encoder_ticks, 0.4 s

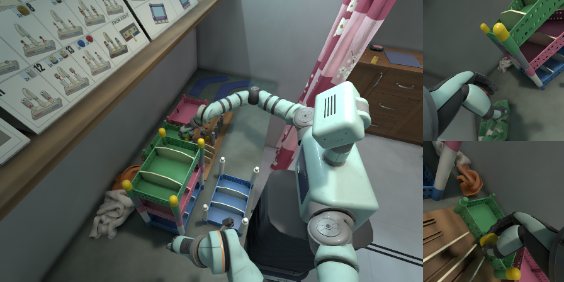R joints 71 60 -58 91 77 -72 65, 629 -230 115, 0 0 -100, 99 11 0, 19, tips 13 21 104, 19 53 105, 5 53 105. L joints 76 103 -46 121 112 -80 64, 471 328 302, 0 0 -100, -100 8 0, 38, tips 13 -14 105, 20 -64 105, 5 -65 105. Torso joints 205. Base. Camera 396 452 935, 9 -64 -76, -98 -18 3
2853,2731,1388,3084,2919,1229,2784,19,13,21,104,19,53,105,5,53,105,2913,3220,1520,3430,3322,1135,2772,38,13,-14,105,20,-64,105,5,-65,105,205,0,0,2048

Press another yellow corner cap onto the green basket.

2938,2558,1355,2920,2913,1244,2712,4,14,32,101,19,47,103,5,48,103,2912,3221,1520,3431,3322,1136,2771,38,13,-14,105,20,-64,105,5,-65,105,205,0,0,2048
